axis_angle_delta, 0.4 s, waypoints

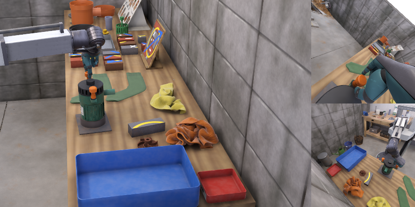R 634 387 213, -1 1 -100, -39 92 1, 20, tips 15 20 122, 15 74 123, 6 36 87, -8 31 78, -18 32 70. Base. Camera 982 -1387 990, -2 89 -46, 100 3 1

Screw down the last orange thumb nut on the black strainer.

position: 0.0 0.0 0.0; rotation: -0.14 0.83 -0.55 0.2; gripper: 1.0; thumb: 0.0 0.3 0.0; index: 0.0 -0.8 0.0; middle: 0.0 0.0 0.0; ring: 0.0 0.0 -0.1; little: 0.0 0.0 0.1
base: 0.0 0.0 0.0
